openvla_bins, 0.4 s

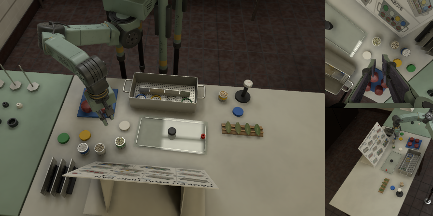R -199 33 919, 0 56 83, -86 43 -29, 16. Base. Camera 933, 0 -57 -82

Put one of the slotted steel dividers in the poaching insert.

79 180 111 128 160 171 34 128 128 128
